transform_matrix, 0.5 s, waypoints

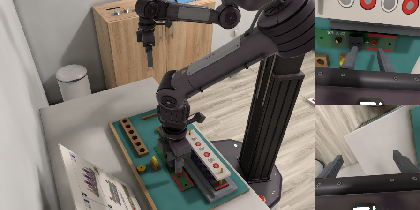R 423 -133 161, 0 0 -100, 0 100 0, 110. L 396 377 61, 0 0 -100, -33 94 0, 43. Base. Camera 487 922 717, -7 -79 -61, -99 11 -3
right matrix: -1.000 0.000 -0.002 0.423 0.000 1.000 -0.002 -0.133 0.002 -0.002 -1.000 0.161; gripper: 0.110
left matrix: -0.945 -0.327 0.000 0.396 -0.327 0.945 0.004 0.377 -0.001 0.003 -1.000 0.061; gripper: 0.043
base: 0.000 0.000 0.000

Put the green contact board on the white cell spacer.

right matrix: -1.000 0.000 0.000 0.423 0.000 1.000 -0.006 -0.134 0.000 -0.006 -1.000 0.161
left matrix: -0.945 -0.327 0.000 0.396 -0.327 0.945 0.004 0.348 -0.001 0.003 -1.000 0.056
